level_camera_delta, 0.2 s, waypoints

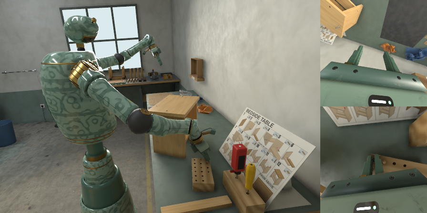R 202 560 784, 41 91 11, 26 0 -97, 8. L -4 141 1493, 39 89 -24, 1 26 97, 60. Base. Camera 1443, -2 32 95, 100 7 0

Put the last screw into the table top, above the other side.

R500494500500500500492 L500500500 B500500500
